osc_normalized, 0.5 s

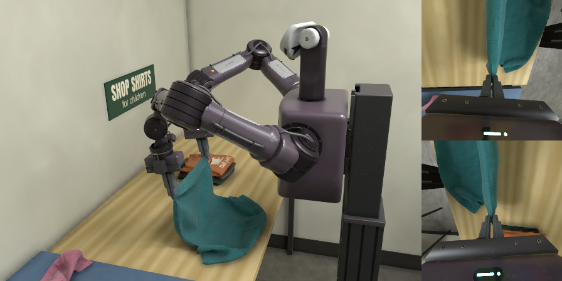R 438 -150 975, -17 0 -99, 99 1 -17, 5. L 439 152 976, -17 0 -99, -99 1 17, 3. Base. Camera -35 1148 1539, 31 -89 -35, -95 -31 -4

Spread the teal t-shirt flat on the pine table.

[0.203, -0.005, -0.180, -0.001, 0.028, 0.000, 0.87, 0.204, -0.003, -0.180, 0.004, 0.022, -0.002, 1.00, 0.000, 0.000, 0.000]
